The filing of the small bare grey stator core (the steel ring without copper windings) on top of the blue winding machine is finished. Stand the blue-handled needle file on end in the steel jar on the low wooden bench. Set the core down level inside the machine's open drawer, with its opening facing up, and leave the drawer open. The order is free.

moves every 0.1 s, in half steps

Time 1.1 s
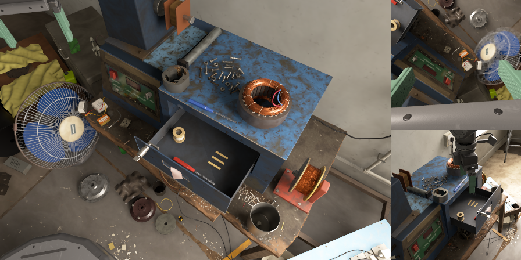C558 R415598372500600500402500482110e382479310

R499498497
R499502497
R499512497e500514500
R499526497e500528500
R499538497e500540500
R498546499e501544503
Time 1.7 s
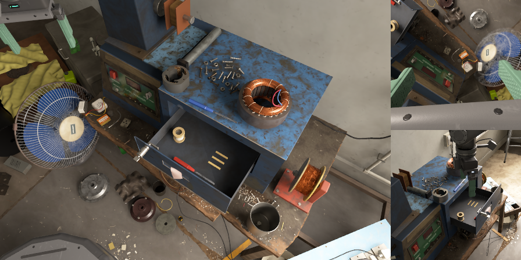C558 R415604372500600500402500482110e382484311

R498550499e501546504
R499544497e501544503
R499540497e500542500
R499538497e501542498
R499542497e500544500
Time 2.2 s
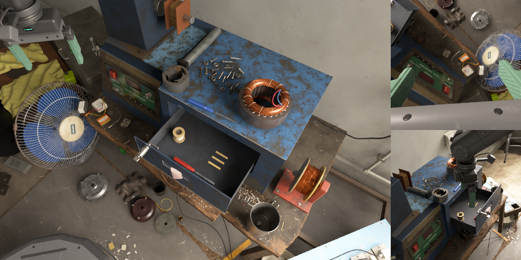C558 R415616372500600500402500482110e382496311

R499542497e500544500
R499542497e500542500
R498540499e500542500
R498540499e500542500
R499540497e500542500
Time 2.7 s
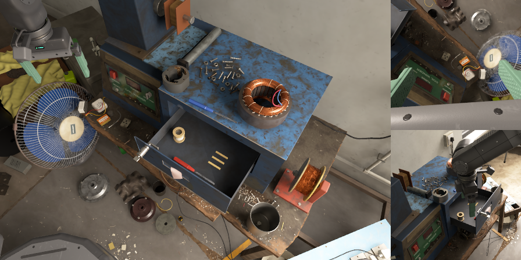C558 R415628372500600500402500482110e382507311

R501538498e501540498
R501534498e499540496
R499524497e498534493
R499512497e498520495
hold
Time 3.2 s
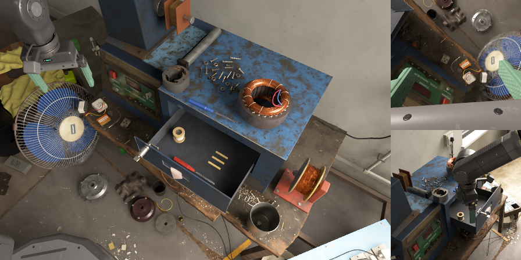C558 R415636372500600500402500482110e382516310

hold
R520502509500506500500
R544504520502514501500
R569506531503522499500
R586506539503528499500
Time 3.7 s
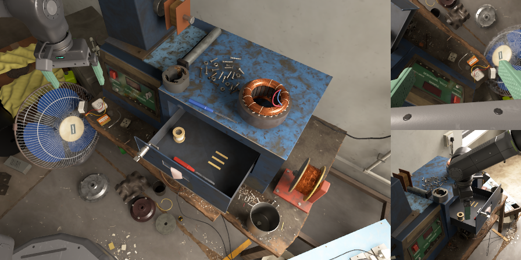C558 R424636376500600501400500491110e386520314

R594508545503530499500
R596508545503532499500
R598508546503532499500
R598508546503532499500
R598506546503532499500
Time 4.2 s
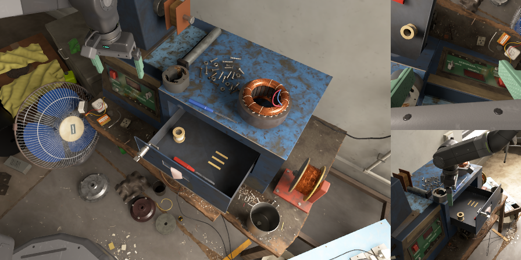C558 R450639389501600502402500520110e401534323

R596506545503532499500
R596510545503530499500
R594518545503530497500
R590528541503532497500
R576538536504530499500
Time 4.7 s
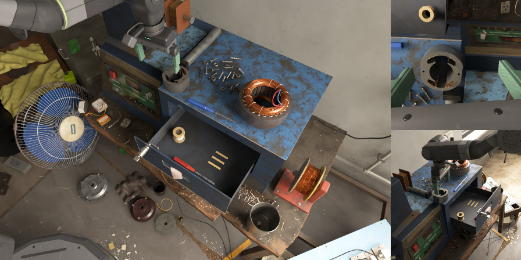C558 R475643401502600503412501548110e415556333

R556538527503522499500
R536530517503514499500
R516514508503508499500
hold
hold
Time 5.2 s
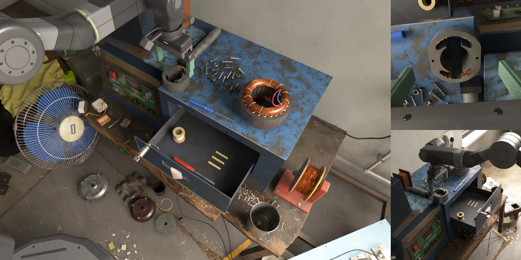C558 R485650405503600504419500558110e421571336

hold
hold
hold
R499496497
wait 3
R499518497500502500500
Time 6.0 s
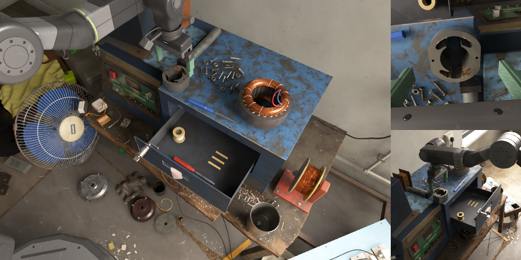C558 R484650405503600504419500558110e421571336

R499540497500504500496
R501554498
R501550498501502498494
R499546497
R499538497
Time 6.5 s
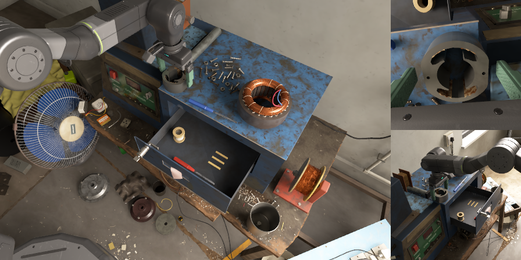C558 R485662405503600504420500560104e422576338

R499522497
hold
hold
R498496499500500500460
R498498499500500500460
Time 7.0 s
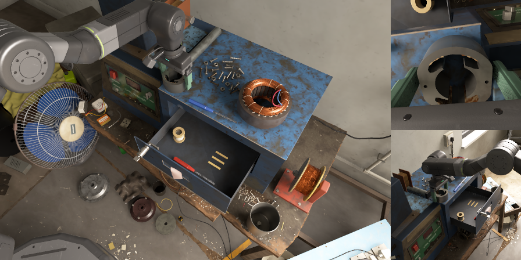C558 R485665405503600504420500560083e422578338

R499498497500500500460
R499498497500500500490
R499498497500500500490
R499498497500500500490
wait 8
R499478497
R500456494
R509436476
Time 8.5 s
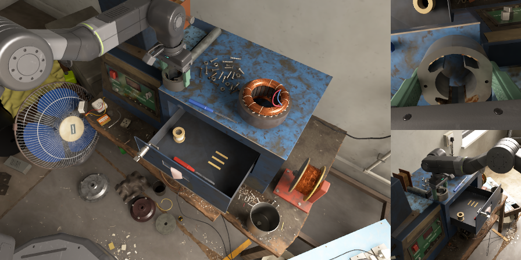C558 R485661404503600504420500560079e422576338

R518428451
R526448427502498501500
R531474413
R534492406500498500500
R534492406
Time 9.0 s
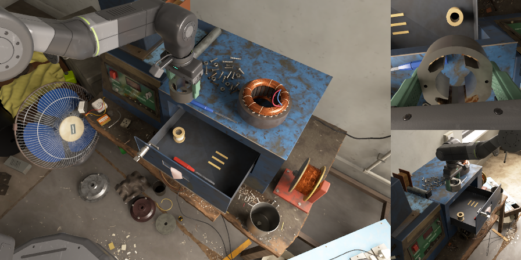C558 R492654386503600505419500559079e426559327

R535490404498498499500
R534492406
R532496412500498500500
R526502422
R516512449500498500500
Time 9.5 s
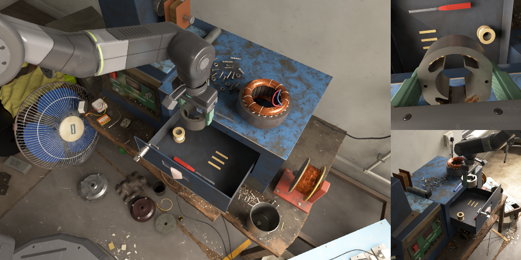C558 R501656361503600504418500558079e431550316

R506518477
R499512496
hold
hold
hold
R499514497
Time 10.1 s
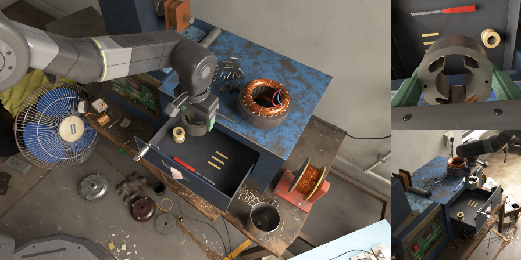C558 R502659360503600504418500557079e433551315

R499540497
R499568497
R500580500
R498592499
R500596500
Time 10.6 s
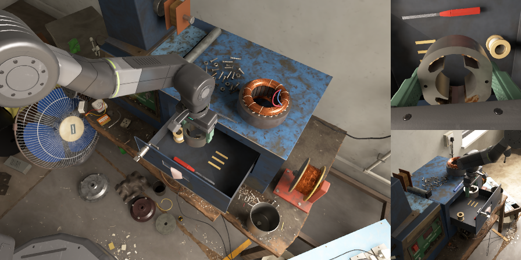C558 R502679360503600504418500557079e437563319

R500596500
R500594500
R500586500
R498578499
R498556499
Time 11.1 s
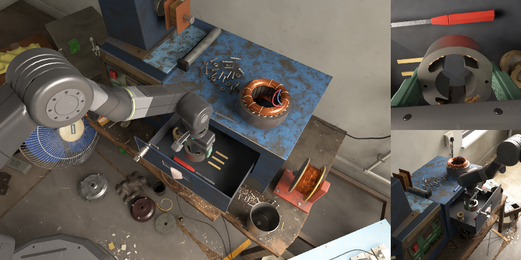C558 R502703360503600504418500557079e441583324

R499534497
R501518498
R501512498
R500504500
hold
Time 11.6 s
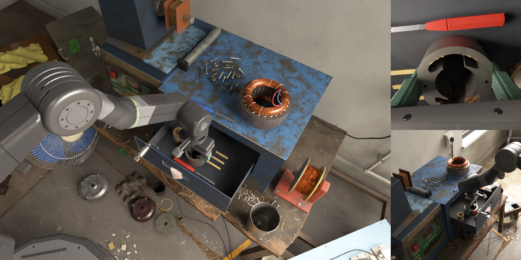C558 R502712360503600504418500557079e442589324

hold
R499492497
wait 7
R498498499500500500511
hold
hold
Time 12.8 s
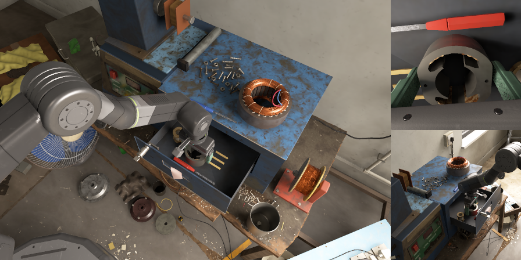C558 R502712360503600504418500557090e442589324

R499498497
R499494497
R499476497
R496450499500500500481
R495418496
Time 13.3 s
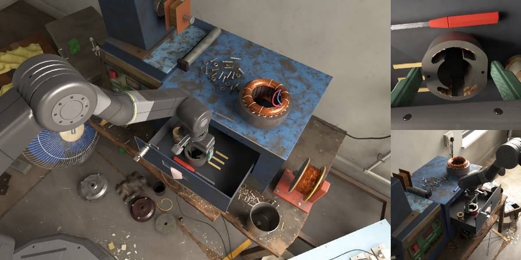C558 R502705360503600504418500557088e442585324

R496402494500496500468
R496408492496488499500
R496424492490480498496
R496438492486472497500
R498446493484468496496
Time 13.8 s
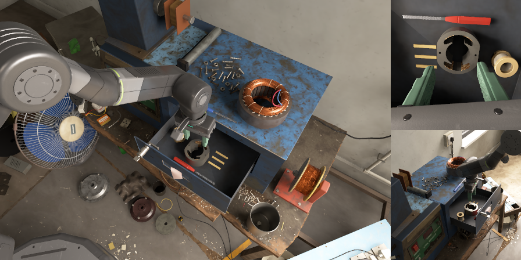C558 R501684358505600498410505542050e438568322

R499452496484466496500
R501452496482464496497
R502450494482464496500
R499450496484466496496
R499452496484466496500
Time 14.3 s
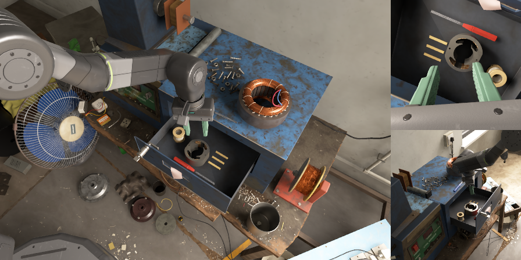C558 R502672358511598485401512510043e433562323

R501450496482466496496
R503452497482464496500
R502456501484464496497
R501460504484466496500
R501464509484466496500
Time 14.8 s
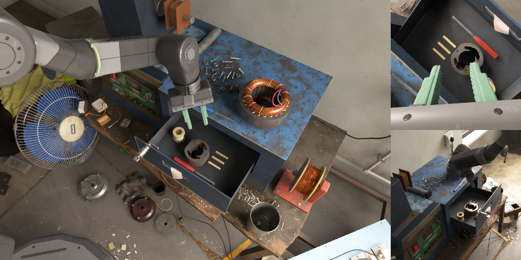C558 R503660358520595475404514476036e429557324

R501470515484464496500
R501476520482464496500
R500482523482466496500
R501488528484466496497
R500492534484466496497
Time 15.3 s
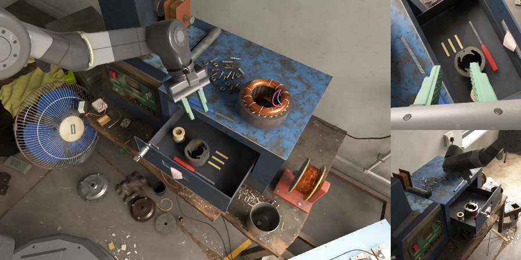C558 R503656365532590470418511444036e425558327

R499496538484466496500
R498500542484464496500
R499502544484464496500
R500502542485466495500
R500502540487470495500
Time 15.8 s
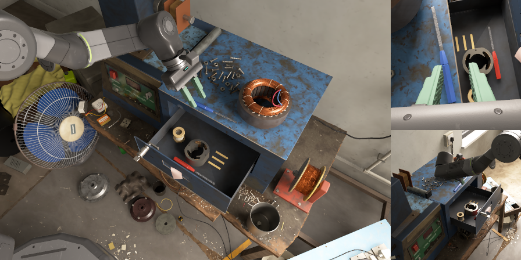C558 R503656376545584469440503420033e421565334

R500502530491476497500
R499502521492484497500
R499498508496492499500
hold
hold
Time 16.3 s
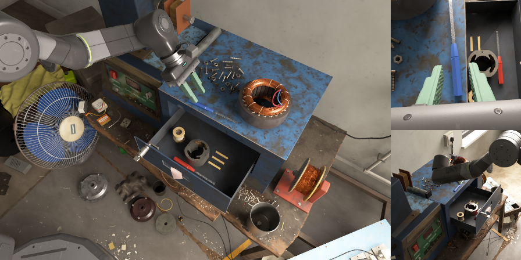C558 R503657380549582470448500414033e420569336

hold
R500514500
R500530500500500500497
R501538498
R501532498
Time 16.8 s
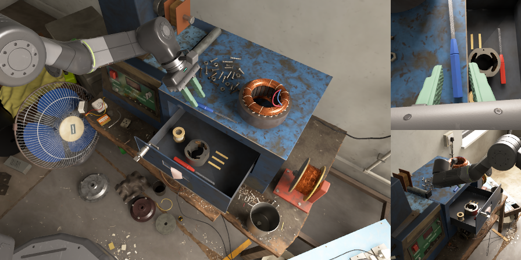C558 R504663380549582470448499415033e421573337

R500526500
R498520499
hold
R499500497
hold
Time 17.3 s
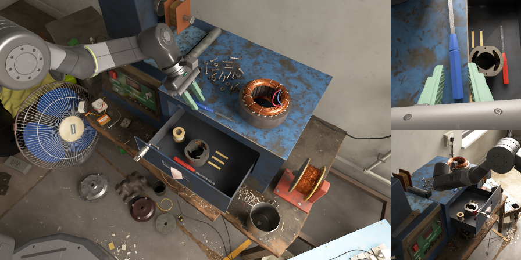C558 R504667381549582470448500415030e421576338

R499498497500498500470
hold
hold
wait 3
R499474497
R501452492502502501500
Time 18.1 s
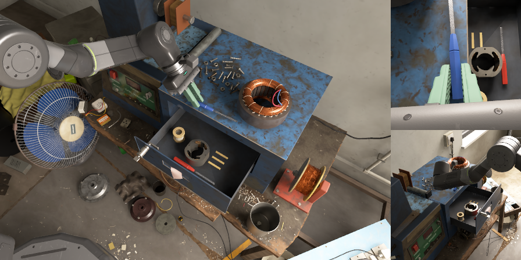C558 R504664381549582471449500414014e421574337

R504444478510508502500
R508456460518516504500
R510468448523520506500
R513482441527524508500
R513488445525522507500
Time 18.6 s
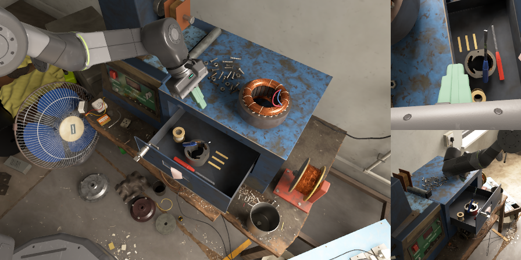C558 R506655370542588478437511423000e423558328

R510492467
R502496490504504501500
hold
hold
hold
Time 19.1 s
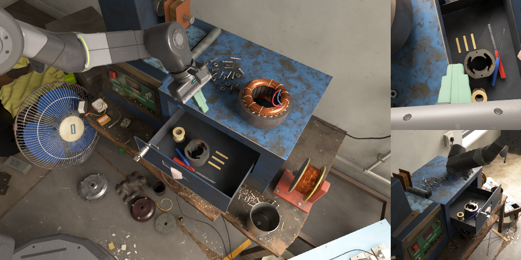C558 R507655366539590481433514428000e425555325

hold
hold
R483516494501502503510
R465536490504504508514
R447558487505504510500
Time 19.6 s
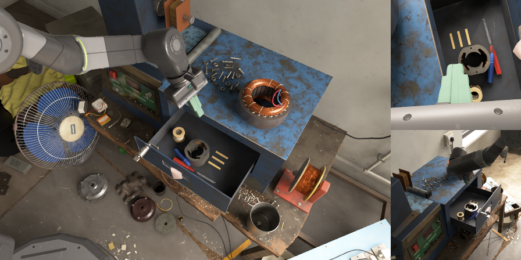C558 R503660365536592482431513429008e424555326

R437572486504506512524
R435584485505506515500
R441590487505506517500
R450596491505506517500
R460602494505508517500
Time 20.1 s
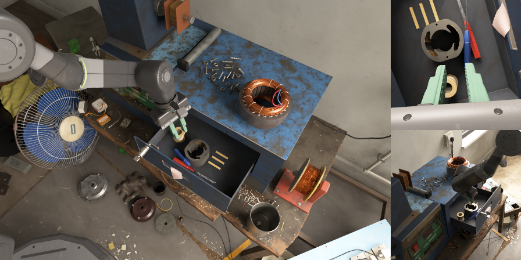C558 R488684363522596484426506433024e424561330

R471600498505508517500
R481594500505506515500
R487574500505504510500
R491548501504502508500
R496522501
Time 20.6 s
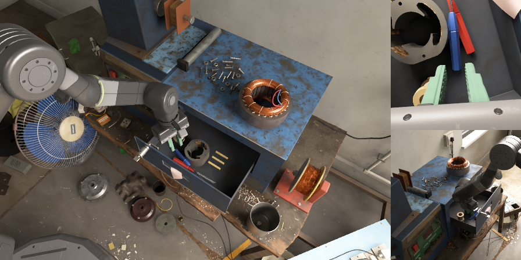C558 R484704363512598486423500437024e428577333

hold
R499498497
hold
R498500499
R500514500
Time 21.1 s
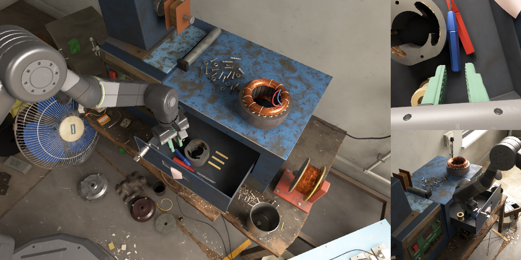C558 R484705363511598486423500437024e429578333

R500530500
R501534498
R499530497
R499524497
R499520497
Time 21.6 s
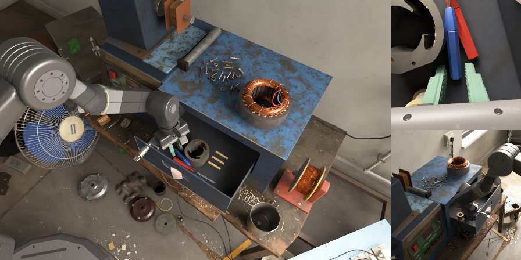C558 R484713363511598486423500437024e430585334

R500510500
hold
hold
R499498497500502500476
hold
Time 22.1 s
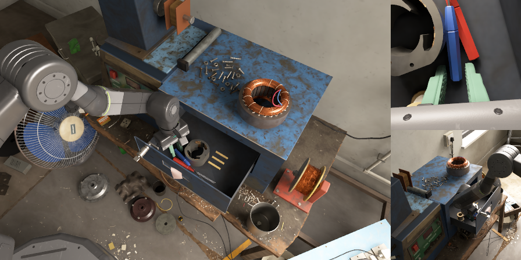C558 R484714363511598486422500437024e430586335

hold
hold
hold
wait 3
R498480499
R497458497
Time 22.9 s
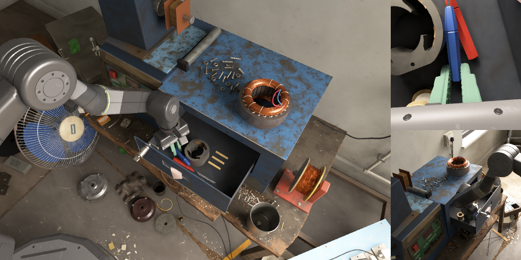C558 R484712363511598486422500437012e430585335

R499440496
R502432494502500501500
R512416491505500504500
R521402488508500507500
R534400482511500510500
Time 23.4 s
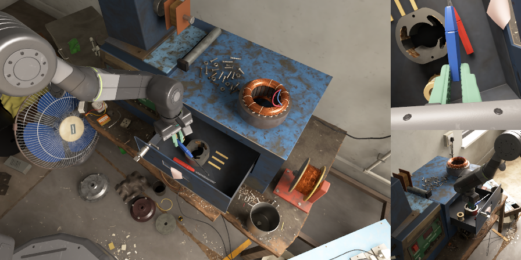C558 R487691361508599491422500437012e430569329

R541408481517502512500
R547426476522508514500
R551442476526514518500
R554454473529516519500
R559456472529516519500
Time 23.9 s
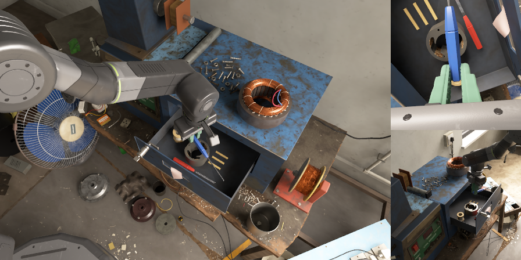C558 R501674354493599513416501446012e439558315

R559456472530518517500
R559460472530518517500
R558466470530518517500
R558472470529518515500
R555476471529522508500
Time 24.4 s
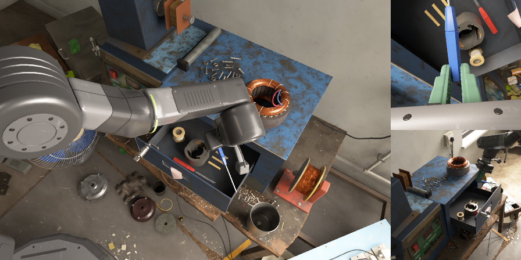C558 R517665347484590541408501461012e451561300

R553480470528526506500
R553486470528528504500
R553490470528526504500
R554490468528526504500
R554488468528526504500
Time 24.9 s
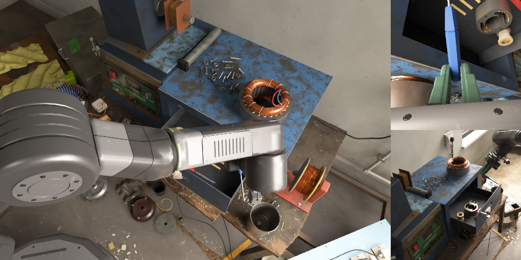C558 R531662339493576565401504485012e458563286

R554490468528528504500
R554494468526528503500
R553496466526526503500
R549500464527526501500
R546504466527528501500
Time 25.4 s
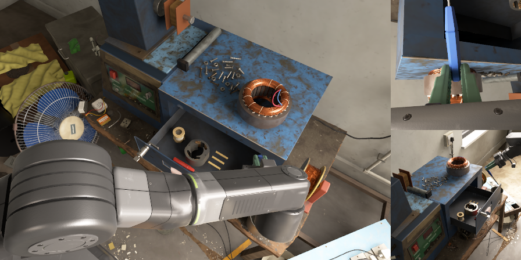C558 R546662330510557581401502511012e465569274

R544508467526530499500
R540512466523530495500
R538514465520532492500
R536518464520532490500
R533522467520532490500
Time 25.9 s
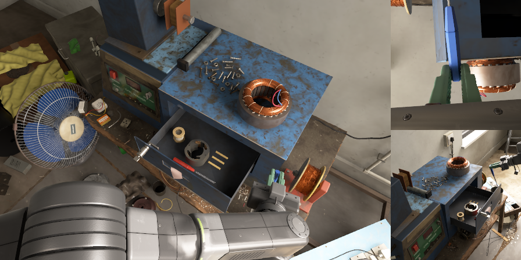C558 R556666321536539585408502539012e468575265

R531524467520530492500
R527522467517528493500
R520518473513522494500
R512510483510516495500
R505506491
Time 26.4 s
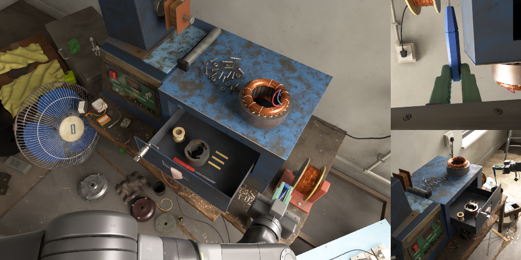C558 R562671314555526579418500557012e470582260

R501500496
hold
hold
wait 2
R499498504
hold
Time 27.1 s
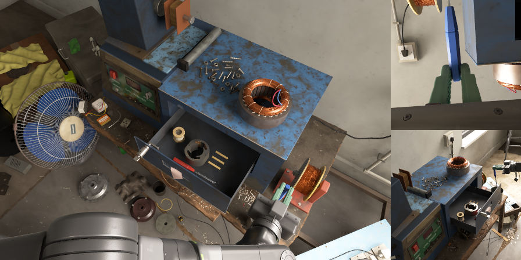C558 R563671314555526580418500557012e471582259

R497500503
hold
hold
hold
R501520504
R502544507501500498500
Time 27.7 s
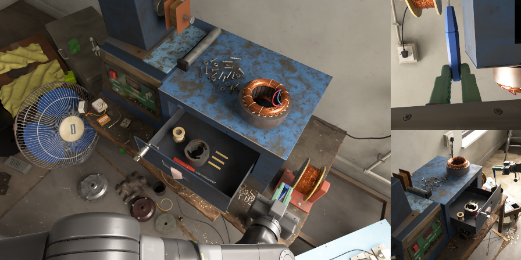C558 R563674315555526580418500557012e471584260

R505574510
R507588509503502499500
R504596508503502499500
R502590505
R501572504
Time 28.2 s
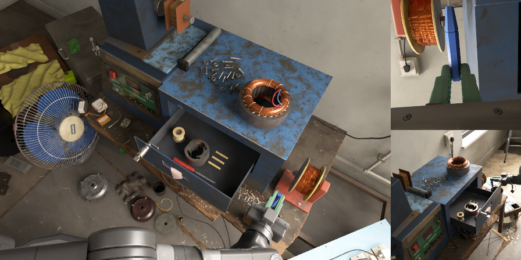C558 R564697317555524580418500557012e473607261

R499552502
R498534499
R498522499
R497510501
hold
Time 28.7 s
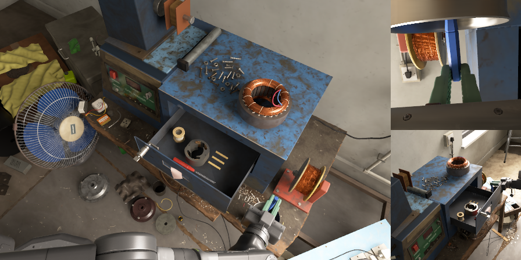C558 R564704317556524580418500557012e472617261

hold
hold
R498498499500500500528
hold
R499498502
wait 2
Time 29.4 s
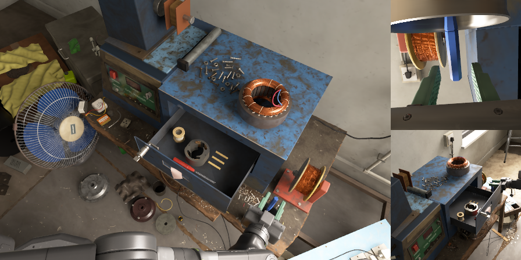C558 R564704317556524579418500557040e472617261

hold
R497498497
R487492483
R474482465501500498507
R465464449
